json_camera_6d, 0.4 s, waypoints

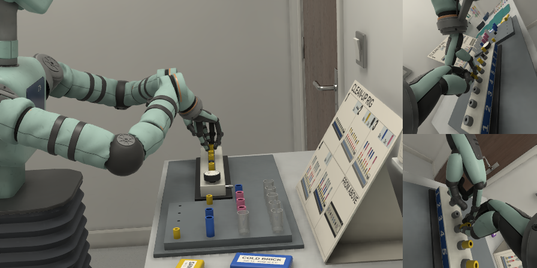R 23 31 1771, 15 96 24, 76 -27 59, 6, tips 13 30 104, 20 47 106, 5 49 105. L -5 17 1824, 23 97 5, -60 10 79, 0, tips 28 -65 80, 24 -92 102, 5 -34 53. Base. Camera 576, -7 -96 -26
{"right": {"position": [0.023, 0.031, 1.771], "rotation": [-0.633, -0.092, 0.769, 0.759, -0.268, 0.593], "gripper": 0.006, "thumb": [0.013, 0.030, 0.104], "index": [0.020, 0.047, 0.106], "middle": [0.005, 0.049, 0.105]}, "left": {"position": [-0.005, 0.017, 1.824], "rotation": [-0.764, 0.214, -0.608, -0.602, 0.102, 0.792], "gripper": 0.000, "thumb": [0.028, -0.065, 0.080], "index": [0.024, -0.092, 0.102], "middle": [0.005, -0.034, 0.053]}, "base": [0.000, 0.000, 0.000]}

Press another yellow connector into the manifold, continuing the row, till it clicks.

{"right": {"position": [0.024, 0.036, 1.773], "rotation": [-0.633, -0.092, 0.769, 0.760, -0.266, 0.593], "gripper": 0.000, "thumb": [0.013, 0.040, 0.101], "index": [0.019, 0.042, 0.104], "middle": [0.005, 0.044, 0.103]}, "left": {"position": [0.000, 0.039, 1.826], "rotation": [-0.764, 0.215, -0.608, -0.601, 0.104, 0.792], "gripper": 0.000, "thumb": [0.028, -0.066, 0.079], "index": [0.024, -0.092, 0.102], "middle": [0.005, -0.034, 0.053]}, "base": [0.000, 0.000, 0.000]}
